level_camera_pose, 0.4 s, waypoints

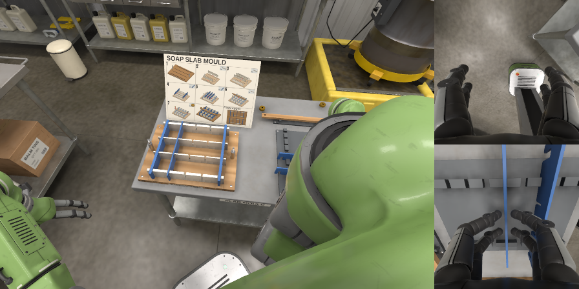R 393 713 439, 0 100 0, -11 0 -99, 15, tips 18 -16 146, 18 15 147, -18 15 146, -18 -15 147. L -468 640 153, 0 100 0, 84 0 55, 126, tips 18 74 147, 18 -74 147, -18 -74 147, -18 74 147. Base. Head -33 55. Camera 768, 0 82 57, 100 0 0
R598678360500600500489500401015t500500500i500500500m500500500r500500500 L383660288500600500584500555126t500500500i500500500m500500500r500500500 B500500500 E500500

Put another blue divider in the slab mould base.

R598680360500600500489500401014i500499500r500501500
